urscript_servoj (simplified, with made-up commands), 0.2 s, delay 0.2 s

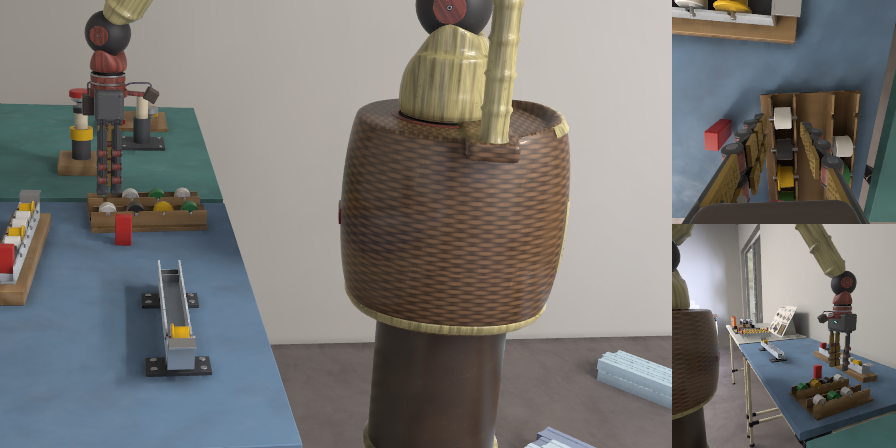R joints 13 37 32 77 0 33 -28, 644 -136 94, 0 0 -100, 28 -96 0, 40. Torso joints 398. Camera 229 1807 668, -1 -95 -31, -100 -1 7
servoj([0.2192, 0.6479, 0.5664, 1.3422, -0.0034, 0.5780, -0.4956])
rq_move(178)
set_torso([0.398])

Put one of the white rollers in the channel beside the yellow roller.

servoj([0.2211, 0.7011, 0.5806, 1.3134, 0.0101, 0.5320, -0.5177])
rq_move(219)
